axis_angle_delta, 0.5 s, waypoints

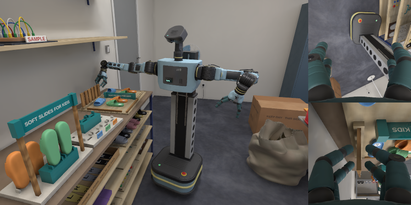R 158 -744 121, 59 18 -78, -30 95 0, 21, tips 19 -19 131, 19 18 131, -19 18 131, -19 -18 131. L 241 412 138, -13 -37 -92, 6 -93 36, 112, tips 19 66 131, 19 -66 131, -19 -66 131, -19 66 131. Base. Camera 1348 531 594, -81 -47 -37, -49 87 -2

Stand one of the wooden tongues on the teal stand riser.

right position: 3.5 0.9 -4.0; rotation: 0.07 1.00 -0.01 0.5; gripper: 2.1; thumb: 0.0 0.1 0.0; index: 0.0 0.0 0.0; middle: 0.0 0.0 0.0; ring: 0.0 0.0 0.0
left position: 0.0 0.0 0.0; rotation: -0.50 0.86 0.05 0.1
base: 0.0 0.0 0.0
